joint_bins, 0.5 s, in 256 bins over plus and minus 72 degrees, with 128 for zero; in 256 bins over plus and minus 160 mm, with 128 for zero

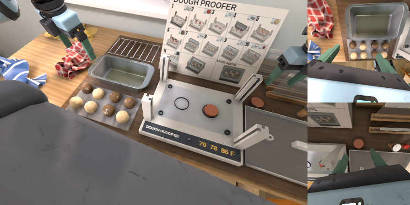R joints 106 28 -71 65 76 -99 14, 633 -236 145, 2 0 -100, 35 -94 0, 66. L joints 112 77 -73 113 94 -99 26, 433 414 213, 8 -2 -100, -17 -99 0, 110. Torso joints 427. Base. Head 24 57. Camera 168 28 502, 50 22 -84, 40 -91 0

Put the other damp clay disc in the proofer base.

118 127 123 125 124 141 126 154 128 128 128 128 128 128 128 255 128 128 128 128 128 128
